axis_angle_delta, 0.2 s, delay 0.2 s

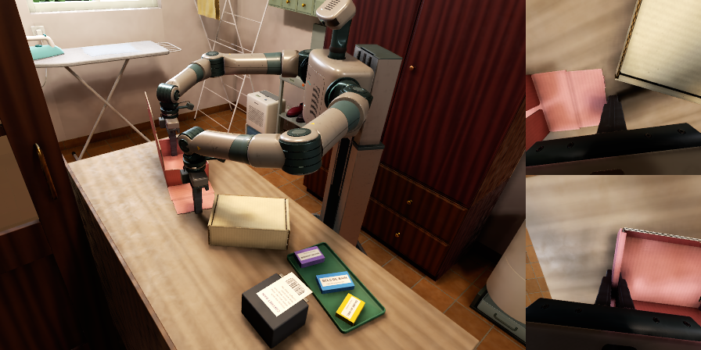R 691 -66 15, 0 0 -100, -16 99 0, 9. L 613 338 22, -1 -1 -100, -19 98 -1, 0. Base. Camera 634 1255 767, -21 -81 -55, -98 21 6

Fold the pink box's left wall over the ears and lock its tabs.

right position: 0.0 0.0 -0.4; rotation: 0.12 0.90 -0.41 0.2; gripper: 0.5
left position: 1.3 -0.7 -1.3; rotation: 0.23 -0.38 -0.90 1.4; gripper: 0.0
base: 0.0 0.0 0.0
